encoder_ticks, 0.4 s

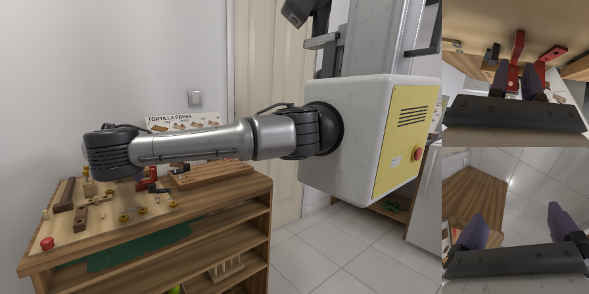R joints 118 75 -94 119 -72 107 -78, 388 -384 268, 0 0 -100, -82 -57 0, 94. L joints 80 70 -86 74 118 -84 -91, 516 504 72, -2 -50 -87, 100 -3 0, 24. Torso joints 271. Base. Camera -252 589 367, 83 -49 -26, -51 -86 -2
3393,2898,981,3397,1234,3265,1156,94,2963,2847,1071,2885,3393,1087,1008,24,271,0,0,2048

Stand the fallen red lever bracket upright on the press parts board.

3393,2898,981,3398,1234,3265,1156,94,2918,2840,1071,2873,3397,1125,978,24,271,0,0,2048
